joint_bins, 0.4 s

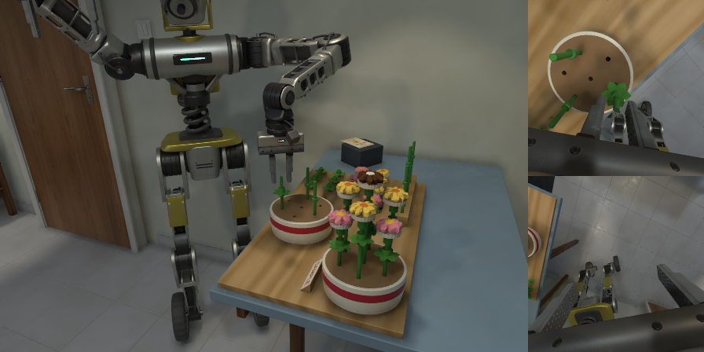R joints -25 141 52 80 -46 108 -148, 401 -268 552, 0 0 -100, 0 -100 0, 110. L joints 94 38 -107 91 -87 75 46, 483 185 178, 0 0 -100, -10 -99 0, 28. Torso joints 473. Base. Camera 1354 -16 572, -90 16 -40, 19 98 -4

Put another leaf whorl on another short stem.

128 128 128 129 128 128 128 255 145 155 131 157 134 142 129 65 129 128 128 128
